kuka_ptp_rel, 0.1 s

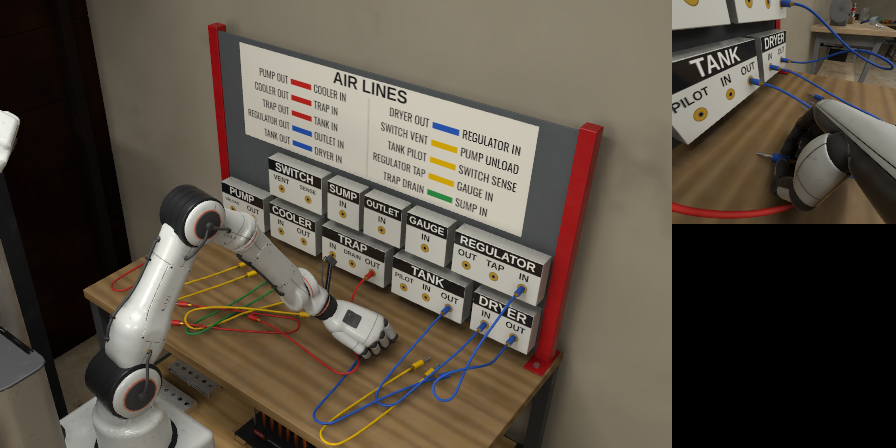R joints 7 28 118 88 -34 8, 694 -168 -2, 54 6 -84, 12 -99 0, 0, tips 25 49 154, 26 79 156, 9 61 102, -14 57 91, -30 56 82. Torso joints 438. Base. Camera -509 -989 1251, 66 53 -53, 62 -78 0

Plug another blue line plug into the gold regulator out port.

PTP_REL {A1 0.04, A2 -1.52, A3 0.57, A4 -0.09, A5 0.36, A6 0.13}
SET_thumb({thumb_x 0.1, thumb_y -0.9, thumb_z 1.1})
SET_index({index_x -0.5, index_y 2.3, index_z 1.7})
SET_middle({middle_x 0.0, middle_y -0.1, middle_z -2.0})
SET_ring({ring_x 0.1, ring_y 0.5, ring_z -2.6})
SET_little({little_x -0.1, little_y 1.1, little_z -2.5})
